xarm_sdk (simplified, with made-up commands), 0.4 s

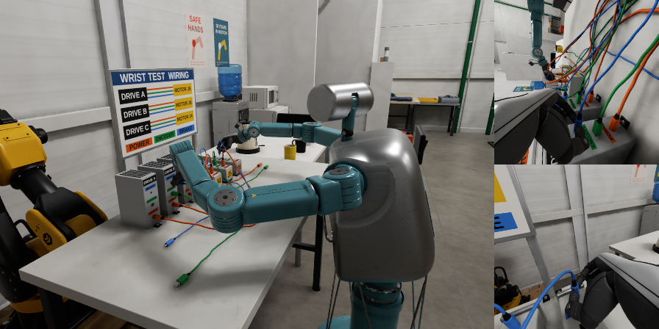R 811 -334 111, 47 58 -66, 77 -64 -1, 3, tips 17 34 107, 19 58 108, 6 46 62. L 715 155 122, 66 -2 -75, 4 100 1, 3, tips 19 -33 107, 18 -58 108, 6 -45 62. Base. Camera 37 1037 530, 39 -87 -30, -91 -40 -2
right.set_servo_cartesian([810.9, -334.4, 111.3, -179.5, -48.6, 50.1])
right.set_gripper_position(28)
right.move_thumb(17.2, 33.6, 106.8)
right.move_index(19.1, 57.9, 108.0)
right.move_middle(6.3, 45.7, 62.4)
left.set_servo_cartesian([715.1, 154.5, 122.1, 179.6, 41.2, 177.4])
left.set_gripper_position(27)
left.move_thumb(19.0, -33.3, 106.8)
left.move_index(18.3, -57.5, 108.2)
left.move_middle(6.4, -45.3, 62.0)
base.move(0.0, 0.0, 0.0)

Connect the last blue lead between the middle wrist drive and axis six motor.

right.set_servo_cartesian([822.5, -331.8, 94.5, -179.4, -48.1, 49.5])
right.set_gripper_position(0)
right.move_thumb(18.4, 42.3, 103.2)
right.move_index(20.4, 49.2, 102.3)
right.move_middle(6.3, 45.6, 62.5)
left.set_servo_cartesian([728.2, 154.3, 121.2, 179.6, 41.1, 177.1])
left.set_gripper_position(0)
left.move_thumb(19.0, -41.5, 102.7)
left.move_index(19.4, -49.4, 103.9)
left.move_middle(6.4, -45.3, 61.9)
base.move(-0.2, 0.0, 0.0)
